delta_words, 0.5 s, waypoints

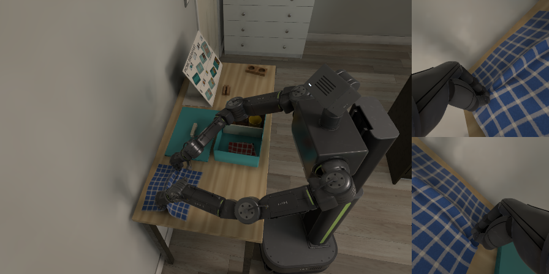R -230 1186 772, -2 100 1, -97 -2 24, 0, tips 11 34 102, 18 39 104, 3 40 105, -10 42 102, -23 44 92. L -275 1185 589, -2 100 1, 97 2 -24, 0, tips 13 -32 104, 18 -38 104, 3 -39 106, -10 -39 103, -23 -40 92. Base. Camera 1229, -6 77 63, 100 7 0

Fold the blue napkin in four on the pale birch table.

R right 62 down 31 near 16 open 14t501492502i500513501m500513500r499510500l500509500 L right 62 down 31 near 17 open 13t499505500i500486501m500486500r500487500l500486500 B500500500
